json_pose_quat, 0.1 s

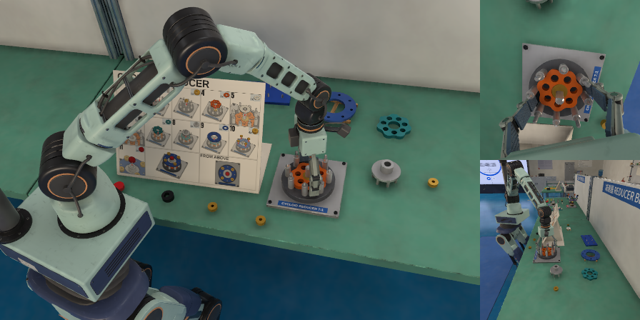R 442 -345 48, 0 0 -100, -82 -58 0, 112. Base. Camera -341 -643 1024, 57 37 -74, 47 -88 -8
{"arm": {"position": [0.442, -0.345, 0.048], "rotation": [0.002, 0.888, -0.460, 0.000], "gripper": 0.112}, "base": [0.000, 0.000, 0.000]}

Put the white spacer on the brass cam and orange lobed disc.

{"arm": {"position": [0.442, -0.345, 0.072]}}
